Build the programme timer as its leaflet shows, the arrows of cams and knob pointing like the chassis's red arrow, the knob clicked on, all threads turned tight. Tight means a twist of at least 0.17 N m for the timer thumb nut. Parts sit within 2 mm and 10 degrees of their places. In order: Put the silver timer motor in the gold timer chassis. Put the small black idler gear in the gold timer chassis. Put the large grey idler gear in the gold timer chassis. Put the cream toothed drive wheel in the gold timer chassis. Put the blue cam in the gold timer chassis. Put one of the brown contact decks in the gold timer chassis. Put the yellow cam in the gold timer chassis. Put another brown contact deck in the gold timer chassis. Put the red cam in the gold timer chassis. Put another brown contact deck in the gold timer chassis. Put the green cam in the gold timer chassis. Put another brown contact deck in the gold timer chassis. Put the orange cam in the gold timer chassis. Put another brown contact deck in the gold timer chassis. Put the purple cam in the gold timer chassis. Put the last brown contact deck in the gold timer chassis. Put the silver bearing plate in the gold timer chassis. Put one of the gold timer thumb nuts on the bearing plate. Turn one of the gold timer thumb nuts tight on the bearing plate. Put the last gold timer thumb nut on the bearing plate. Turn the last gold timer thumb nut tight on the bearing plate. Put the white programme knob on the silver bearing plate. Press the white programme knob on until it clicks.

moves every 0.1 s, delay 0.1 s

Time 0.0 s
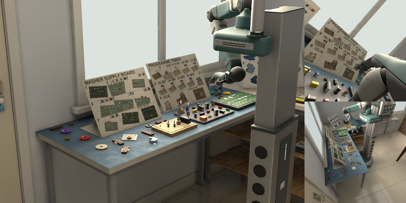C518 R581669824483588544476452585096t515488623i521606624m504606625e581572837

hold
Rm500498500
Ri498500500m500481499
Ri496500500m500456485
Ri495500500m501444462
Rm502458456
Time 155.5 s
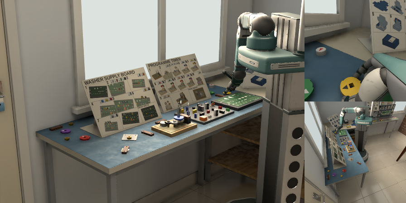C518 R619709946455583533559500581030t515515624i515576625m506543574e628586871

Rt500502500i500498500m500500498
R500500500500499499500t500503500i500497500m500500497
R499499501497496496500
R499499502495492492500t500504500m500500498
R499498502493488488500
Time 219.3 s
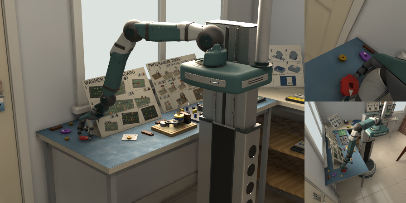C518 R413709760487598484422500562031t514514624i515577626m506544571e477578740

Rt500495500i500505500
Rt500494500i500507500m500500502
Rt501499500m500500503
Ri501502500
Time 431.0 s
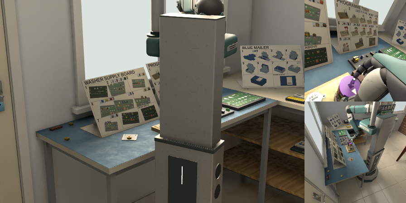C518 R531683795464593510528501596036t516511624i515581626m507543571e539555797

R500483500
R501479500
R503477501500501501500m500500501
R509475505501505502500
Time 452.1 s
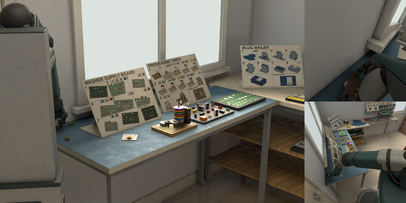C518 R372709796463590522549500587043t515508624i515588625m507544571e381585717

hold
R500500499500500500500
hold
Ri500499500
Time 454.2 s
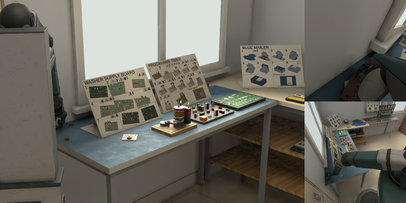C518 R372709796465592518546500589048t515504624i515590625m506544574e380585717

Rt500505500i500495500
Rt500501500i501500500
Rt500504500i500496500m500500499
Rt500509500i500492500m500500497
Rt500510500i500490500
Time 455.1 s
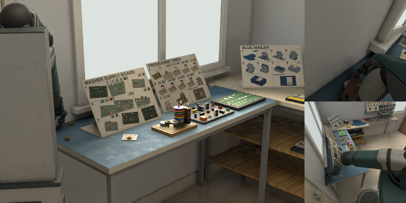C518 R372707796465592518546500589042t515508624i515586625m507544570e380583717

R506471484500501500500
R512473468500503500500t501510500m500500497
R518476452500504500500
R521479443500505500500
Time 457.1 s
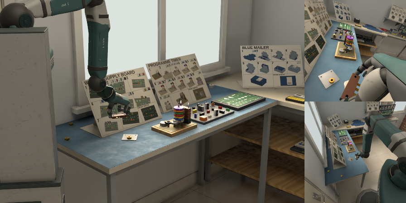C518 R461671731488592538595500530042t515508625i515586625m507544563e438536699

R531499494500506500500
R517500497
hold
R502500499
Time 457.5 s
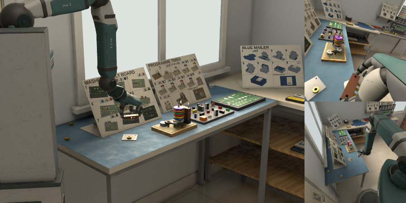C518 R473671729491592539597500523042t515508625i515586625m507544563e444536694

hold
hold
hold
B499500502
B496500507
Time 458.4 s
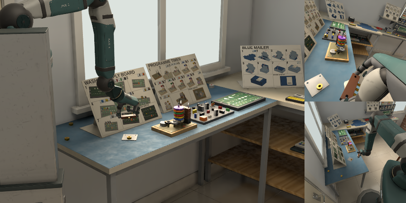C518 R468671730489592538596500528042t515508625i515586625m507544563e442536693

R499500500 B476499546
B473499552
B470498557
B466498564
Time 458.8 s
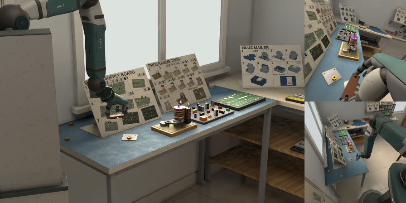C518 R451671730483592536590500543042t515508625i515586625m507544563e431536689

Rt502510500i500490500m500501500 B463498569
R500499500 B461497573
B459497578
B457497580
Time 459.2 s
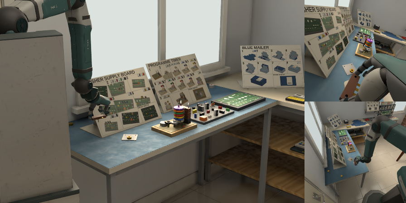C518 R433671727477592532581500559042t517508625i515586625m507545563e422536684

B457496582
B455496585
B455496584
Rt500510499 B454496583
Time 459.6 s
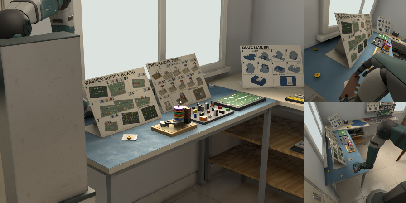C518 R410671718470592526564500577042t517508625i515586625m507545563e409536674

R500500500 B455496584
B455496582
B457496580
B458496578
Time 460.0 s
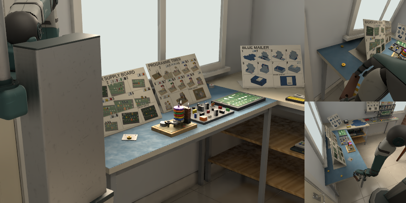C518 R389671703464592517542500591042t517508624i515587625m507545563e400536660

Rt499510500 B460496574
B461497570
B464497565
B467497560
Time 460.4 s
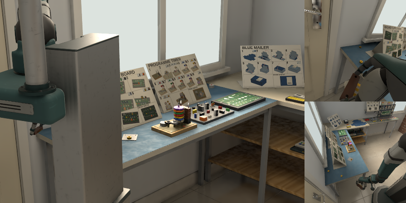C518 R375671686461592509522500598042t516508624i515587625m507545563e395536646

B470498554
B473498547
B477498542
R500500500 B481498536
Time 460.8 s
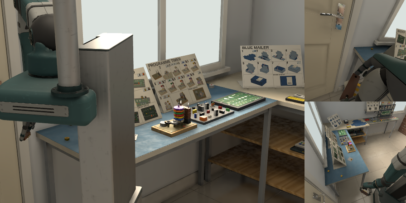C518 R366670670460592502504500600042t515508624i515587625m507545563e393536633

B485499528
R500500501 B489499521
B493499514
R500500501
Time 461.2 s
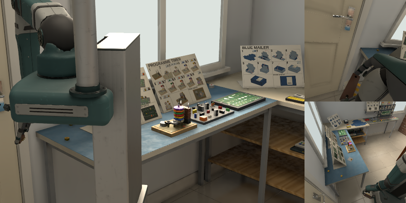C518 R365670665460592500498500600042t515508624i515587625m507545563e393536629

B500499508
B501499515
B500499527
R500500499 B500499537
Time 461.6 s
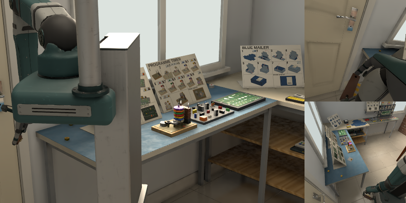C518 R360671661460592498494500600042t515508624i515587625m507545563e391536627

B500499546
B500499553
B500499561
R500500499 B500499567
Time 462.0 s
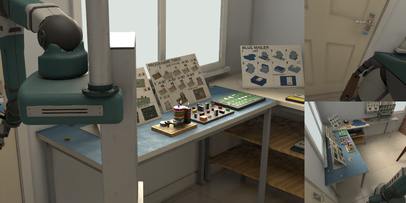C518 R347671649461592493481500598042t515508624i515587625m507545563e383536620

B500499573
B501499576
B501499579
B501499582
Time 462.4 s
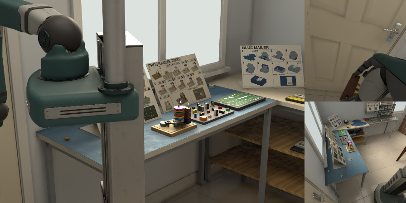C518 R329671625463592484460500592042t515508624i515587625m507545563e371536605

B501499582
B501499580
B501499578
B501499574
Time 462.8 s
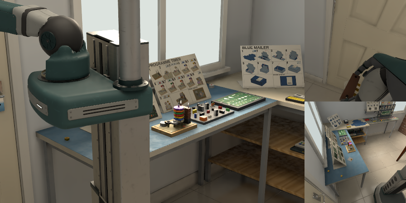C518 R316671594468592476439500580042t515508624i515587625m507545563e361536584

B501498568
B501498562
B501498554
B501498545
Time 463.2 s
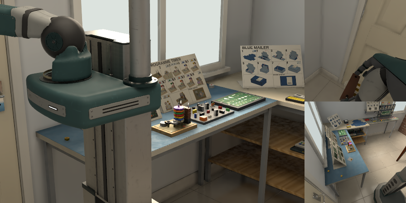C518 R311671567474592470425500566042t515508624i515587625m507545563e357536566

B501498537
B501498527
R500499501 B501498517
hold
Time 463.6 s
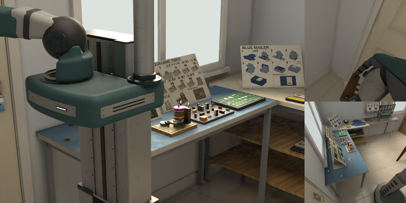C518 R310671553477592468419500558042t515508624i515587625m507545563e356536555

R500500501 B499498501
B495498499
B490498499
B486498496
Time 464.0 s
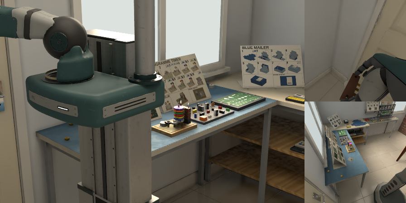C518 R311671552477592468418500557042t515508624i515587625m507545563e356536554

B482498493
B478499492
B474499491
B470499491
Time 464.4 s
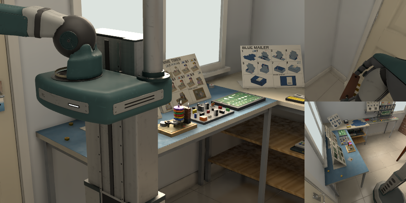C518 R317671557477592468418500557042t515508624i515587625m507545563e362536559

B467499490
B463500488
B460500488
B457501489
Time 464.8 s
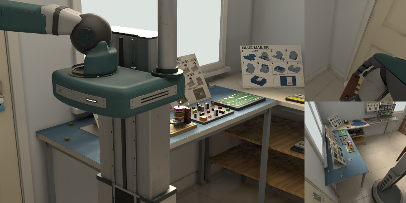C518 R327671568477592468418500557042t515508624i515587625m507545563e371536569

Rt499510500i501490500 B453501490
B450501491
B447501493
B444502493
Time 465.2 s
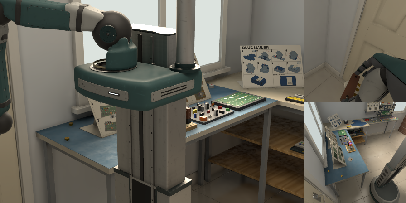C518 R341671583477592468418500557042t514508625i515587625m507545563e384536584

B441502494
B439502497
B437502499
B434502499
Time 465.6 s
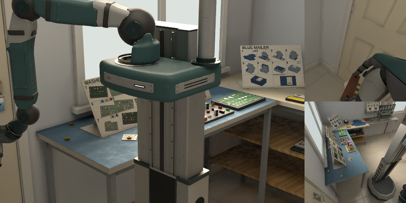C518 R358671603477592468418500558042t514508625i515587625m507545563e401536602

B432502500
Rt502510500 B430501502
B428501503
B427501502
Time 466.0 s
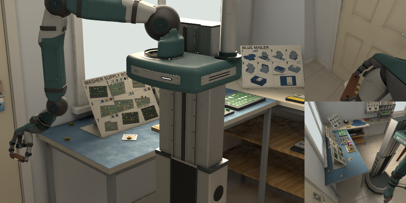C518 R378671625477592468419500558042t515508625i515587625m507545563e422536624

B426501502
B425501503
B424501503
B423500502
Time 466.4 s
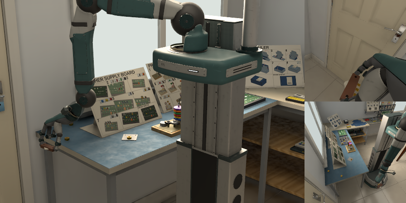C518 R401671648477592468419500558042t515508625i515587625m507545563e444536646

B422500502
B423500501
B423500500
B422500501
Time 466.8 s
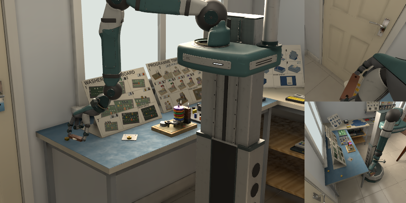C518 R424671671477592468418500558042t515508625i515587625m507545563e466536670

B422500501
B423500500
B424500500
B424500500
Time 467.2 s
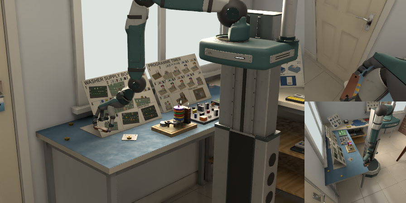C518 R446671695477592468418500558042t515508625i515587625m507545563e489536693

B426500501
B428500500
B429500500
B431500500
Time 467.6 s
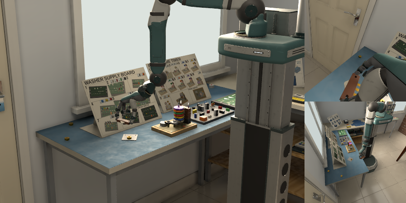C518 R468671717477592468418500558042t515508625i515587625m507545563e511536716

B433500500
B435500500
B437500500
B439500500
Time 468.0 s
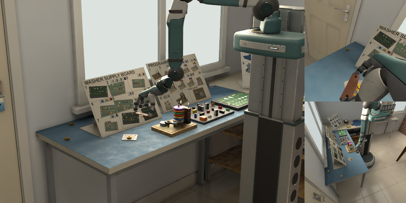C518 R488671738477592468418500558042t515508625i515587625m507545563e531536737

B442500500
B445500501
B447500501
B450500500
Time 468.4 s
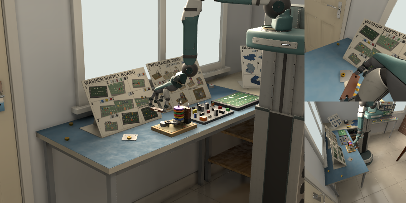C518 R505671755477592468418500558042t515508625i515587625m507545563e548536755

B454500500
B458500500
B461500500
B464500500
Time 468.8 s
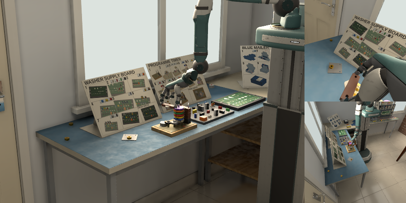C518 R518671769477592468418500558042t515508625i515587625m507545563e562536769

B468500500
B472500500
B475500500
B479500500
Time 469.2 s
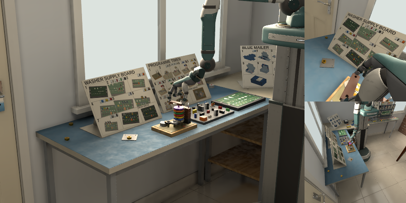C518 R527671779477592468418500558042t515508625i515587625m507545563e572536780

B483500500
B487500500
B491500500
B495500499
